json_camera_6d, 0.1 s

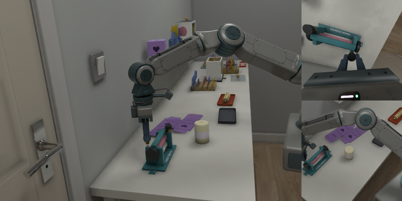R -14 125 1039, 8 95 29, 7 29 -96, 24. Base. Camera 543, -8 -95 -30
{"arm": {"position": [-0.014, 0.125, 1.039], "rotation": [0.994, -0.093, 0.048, 0.073, 0.287, -0.955], "gripper": 0.024}, "base": [0.000, 0.000, 0.000]}

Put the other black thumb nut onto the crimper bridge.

{"arm": {"position": [-0.013, 0.128, 1.040], "rotation": [0.995, -0.093, 0.048, 0.073, 0.287, -0.955], "gripper": 0.001}, "base": [0.000, 0.000, 0.000]}
